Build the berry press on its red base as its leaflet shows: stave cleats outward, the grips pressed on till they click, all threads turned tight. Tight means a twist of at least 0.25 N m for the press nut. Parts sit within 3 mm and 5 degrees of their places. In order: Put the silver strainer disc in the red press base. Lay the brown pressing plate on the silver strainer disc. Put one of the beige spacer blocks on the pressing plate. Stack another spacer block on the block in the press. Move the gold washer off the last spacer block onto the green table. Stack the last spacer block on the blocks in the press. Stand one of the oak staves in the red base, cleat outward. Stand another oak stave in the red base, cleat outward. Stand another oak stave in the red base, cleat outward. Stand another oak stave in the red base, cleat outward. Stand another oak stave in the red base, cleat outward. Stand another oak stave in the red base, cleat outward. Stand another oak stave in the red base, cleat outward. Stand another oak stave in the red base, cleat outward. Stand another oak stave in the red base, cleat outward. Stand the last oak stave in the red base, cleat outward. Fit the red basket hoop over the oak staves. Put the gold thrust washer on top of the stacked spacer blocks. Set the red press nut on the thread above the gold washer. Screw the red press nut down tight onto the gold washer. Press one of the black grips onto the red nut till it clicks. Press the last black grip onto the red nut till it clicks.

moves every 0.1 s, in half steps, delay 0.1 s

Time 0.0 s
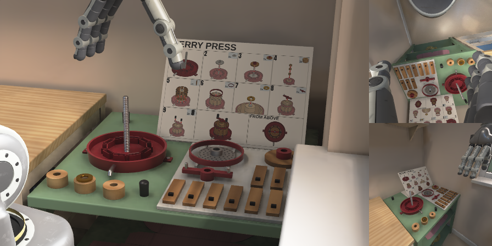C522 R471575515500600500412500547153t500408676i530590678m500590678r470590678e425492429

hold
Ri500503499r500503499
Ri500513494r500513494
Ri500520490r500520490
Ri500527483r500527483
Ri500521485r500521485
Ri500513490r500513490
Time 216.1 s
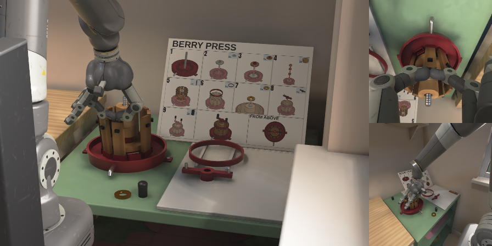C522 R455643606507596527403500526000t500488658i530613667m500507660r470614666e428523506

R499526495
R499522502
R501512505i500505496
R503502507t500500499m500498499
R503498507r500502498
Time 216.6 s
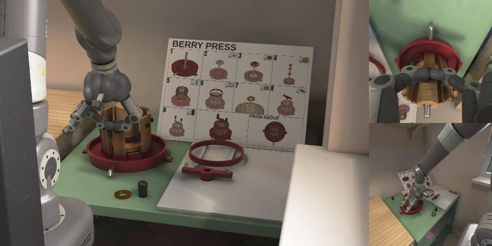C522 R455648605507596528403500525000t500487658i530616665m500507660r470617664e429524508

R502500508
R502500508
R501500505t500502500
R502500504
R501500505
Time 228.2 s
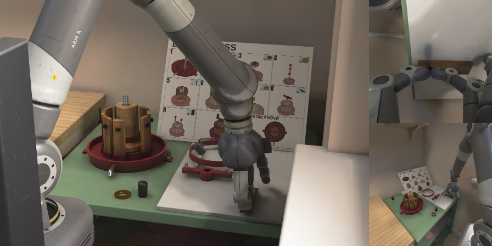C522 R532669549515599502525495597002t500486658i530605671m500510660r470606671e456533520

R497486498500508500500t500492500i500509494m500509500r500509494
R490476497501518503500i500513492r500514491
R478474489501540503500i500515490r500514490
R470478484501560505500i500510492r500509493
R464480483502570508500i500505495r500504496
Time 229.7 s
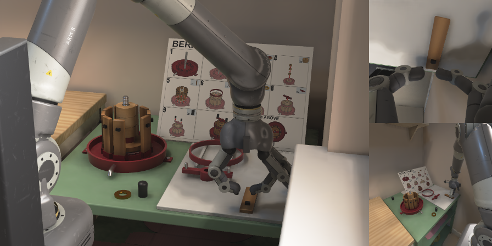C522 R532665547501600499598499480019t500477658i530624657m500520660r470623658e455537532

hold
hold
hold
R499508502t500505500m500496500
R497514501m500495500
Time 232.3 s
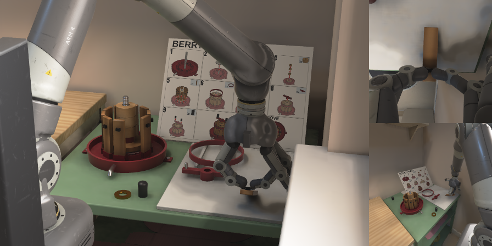C522 R533658548502600500597498474005t500484658i530611668m500512660r470612668e451534527

R500462500
R500468500
R500474500
R499480502
R502482501
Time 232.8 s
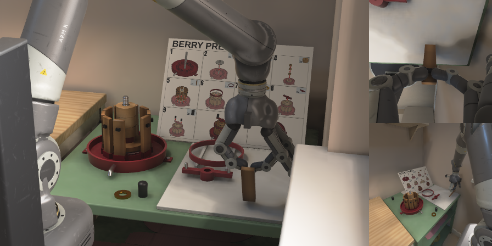C522 R533649548502600500597498474005t500484658i530611668m500512660r470612668e448532524

R500490500
hold
R500500500
hold
Rt500502499i500501499m500496498
R494496506500506500500t500504498i500499501m500493496r500503498
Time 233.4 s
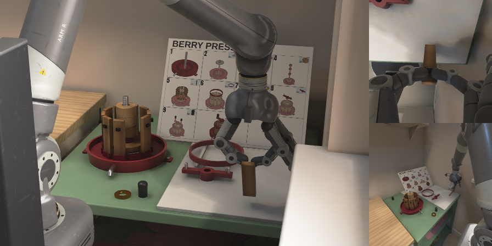C522 R533647548502600499597498474005t500484658i530611668m500512660r470612668e448531524

R486492512497516501500t500505498i500495503m500492496r500500499
R476488521495528501500i500494504r500498501
R469484528493538503500r500496503
R461480537492546505500i500495503r500492505
R455480540491554507500r500494504
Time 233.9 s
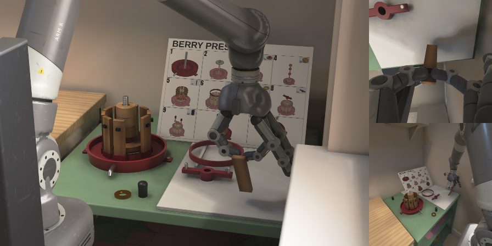C522 R527644553499600496587498451005t500483658i530606671m500511660r470610669e443531526

R452482546493556508500
R450482545494558510500i500497501r500497501
R451482543494558510500
R451486543494556510500i500497501r500498501
R453488544496556511500i500496502r500495502
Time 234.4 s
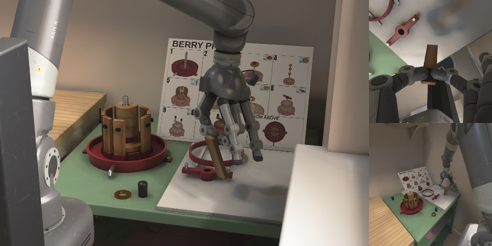C522 R513638565488599492549499413005t500483658i530600674m500511660r470602673e438533532

R452488546498558511500i500495502
R451488543500558512500
R449488542500558512500r500496501
R449490542502556513500
R449492542503556511500e472496500
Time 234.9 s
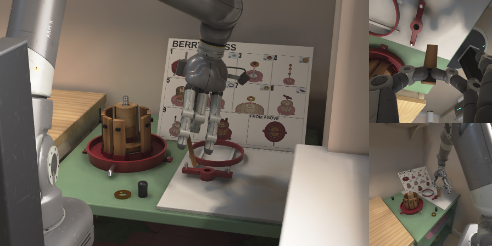C522 R499635577476597501495499400005t500483658i530595676m500511660r470595676e433533534

R449492542504558509500
R448492544505558510500
R449494542505556510500
R450496540507556509500
R448500541509558508500
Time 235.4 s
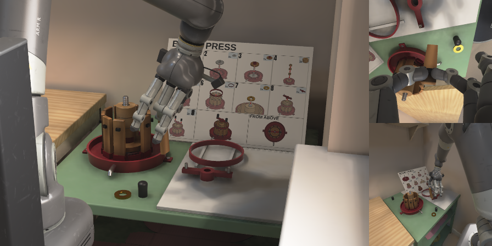C522 R485633590473594519443500418005t500483658i530595676m500511660r470594676e423530530

R448502541509558508500
R451506538508554507500
R453510535509548505500e472486453
R461518535508538502500e478492471
R469528535504526500500e477504507
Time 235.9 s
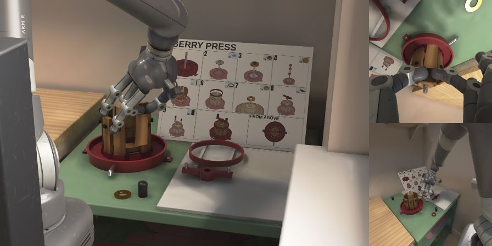C522 R471635601481591538410500456005t500483658i530595676m500511660r470594676e415527520

R478538536502514501500
R486542531
R493532519
R498514508
hold
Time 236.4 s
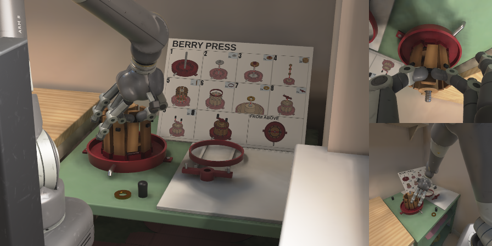C522 R467644609485590541407500464005t500483658i530595676m500511660r470594676e411530528

hold
R500500500501500498500
R500502500503502495500
R501502498504504493500
R501504498502504492500
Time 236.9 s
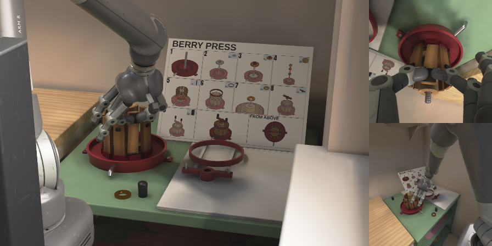C522 R467644609487590542406503465005t500483658i530595676m500511660r470594676e410530526

R500506500502504492500
hold
hold
hold
hold
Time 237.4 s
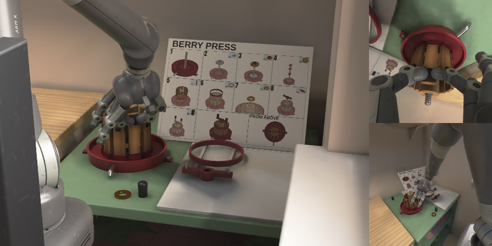C522 R467645608492590544406507467005t500483658i530595676m500511660r470594676e409529525

R499502502
R496502502
hold
hold
hold
R502504501
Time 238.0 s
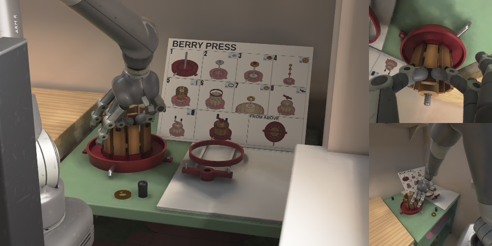C522 R467645609492590544406507467005t500483658i530595676m500511660r470594676e409530525

R502506501
R502508501
R501508498
R501510498
R500510500
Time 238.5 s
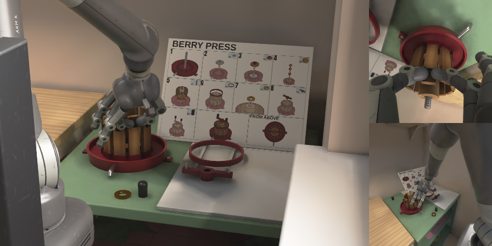C522 R467647609492590544406507467005t500483658i530595676m500511660r470594676e409530527

R500510500
R500510500
R500506500t500506496m500493497
hold
hold
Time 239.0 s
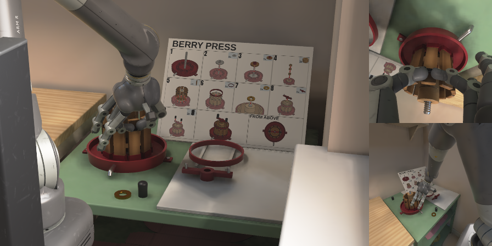C522 R467650609492590544406507467005t500484658i530595676m500511660r470594676e409531529

Rt500503498m500496498
R500500500t500500501m500499500
Rt500498500m500502500
R501496498t500497500m500503500
R501488494t500495500i500504498m500507500r500504498
R506476490498498499500i500515492m500507500r500514493
R525460494495482497500t500498499i500520489m500505500r500522488
R546452502490466497500i500519488r500518489
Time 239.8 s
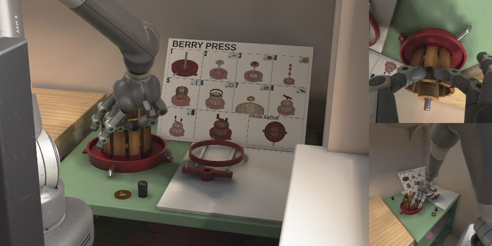C522 R468646607491590543407508465016t500479659i530604671m500518660r470603672e410529526

R565472509486454496500i500514489r500513491e528532573
R572494513485446493500i500510492r500510492e525556610
R573510518485442491500e537564609
R576516517486438489500r500504496e560556587
R580520518487436487500i500501499r500502498e571550568
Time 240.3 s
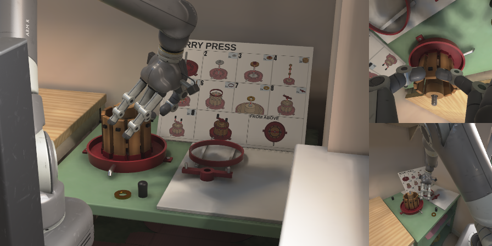C522 R486642610482595523435506425017t500479657i530624657m500519660r470623658e421542549

R582524519488432486500e571550557
R582530519490430482500
R583534517493428480500r500501500
R580538518496428479500
R579544517499428478500
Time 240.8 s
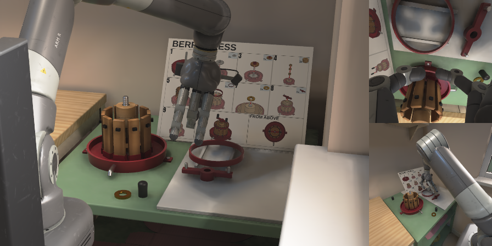C522 R509650615488599502497502400017t500479657i530625657m500519660r470626656e439555562

R568542515502436478500
R540524508502462485500
hold
hold
R499500502
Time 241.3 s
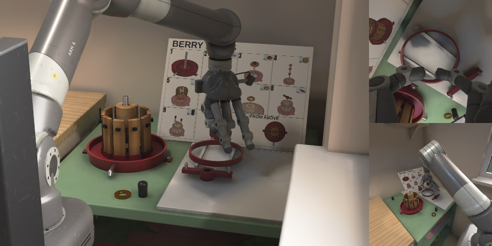C522 R520657617500600499535500406017t500479657i530625657m500519660r470625657e443559563

Rt500499501m500501500
Rt500490510i500494505m500510509r500494505
Rt500469520i500483512m500532519r500486511
Rt500447519i500474517m500552518r500474517
Rt500443509i500473516m500557508r500472516
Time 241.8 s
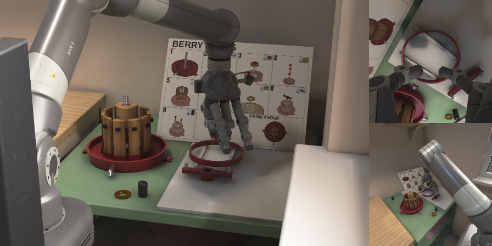C522 R520657617500600500534500406058t500461673i530613665m500541676r470615665e443559564

Rt500458500m500538499
Rt500477496m500519496
Rt500490497m500506498
hold
R500504500i500499500
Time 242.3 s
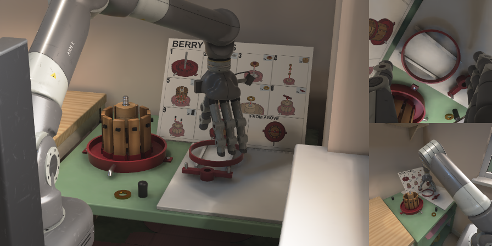C522 R520657617500600500534500406153t500409677i530591678m500590678r470591678e443559564

R499528497
R500548496
R499544497
R499528497
R500516500
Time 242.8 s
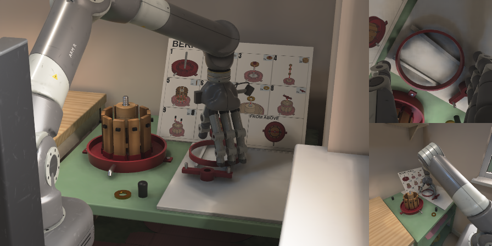C522 R520665617500600500534500406153t500407676i530590678m500591678r470591678e443562566

hold
R500502500
hold
hold
Rt500501500i500499500m500499500r500499500
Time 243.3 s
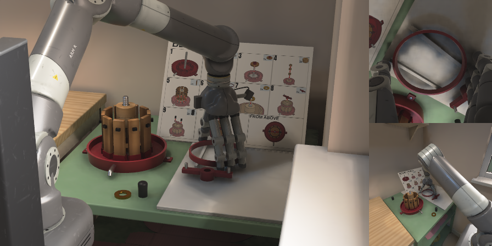C522 R520667617500600500534500406153t500407676i530590678m500591678r470591678e443562566

Rt500505500i500495500m500495500r500495500
Rt500505500r500495500
Rt500504500i500496500m500496500r500496500
Rt500503500i500496500m500496500r500496500
Rt500503500i500496500m500496500r500496500
Rt500503500i500496500m500496500r500496500
Rt500498499i500496499m500496499r500496499
Rm500501500r500496500
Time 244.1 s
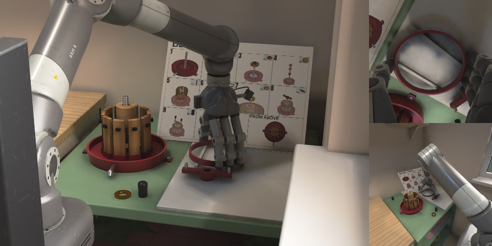C522 R520667617500600500534500406144t500413676i530578678m500581678r470578678e443562566

Rt500498500i500496500r500496500
Ri500495500r500495500
Ri500495500
Ri500495500r500496500
Ri500501500r500495500
hold
Rt500506501i500498500m500499500r500500501
Rt500511503i500495501m500497501r500498501
Rt500514503i500493501m500495501r500495501
Ri500493501r500493501
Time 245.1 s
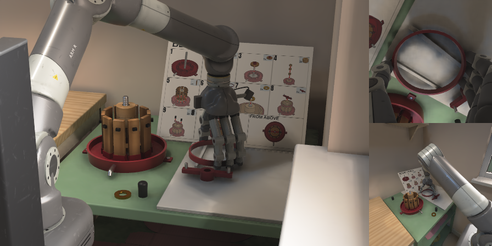C522 R520667617500600500534500406143t500415676i530574678m500581679r470573678e443562566

R500492500i500491501m500495501r500491501
R500480500
R497454501m500496501
R495428501
R485410502
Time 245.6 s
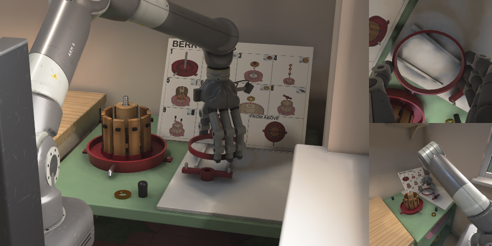C522 R520658617500600500534500406142t500415676i530573678m500579679r470572678e442558563

R472406504
R454410507
R441418509
R430428512
R422436514
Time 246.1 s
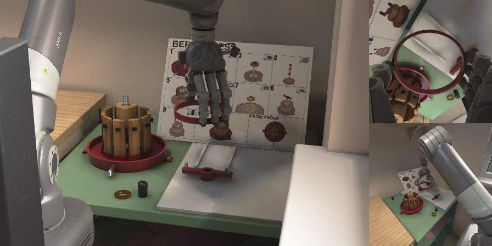C522 R507634619501600500534500406142t500415676i530573678m500579679r470572678e432548555

R413446513
R407454514
R405464515
R402474516
R400486515
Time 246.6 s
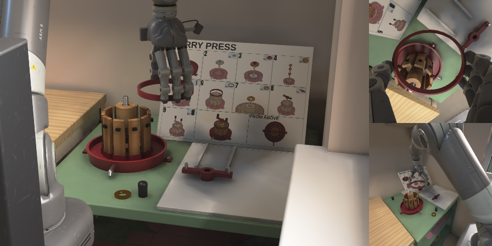C522 R481623623501600500534500406142t500415676i530573678m500579679r470572678e419540546

R400498515
R413520513
R436546510
R461562507
R485562502
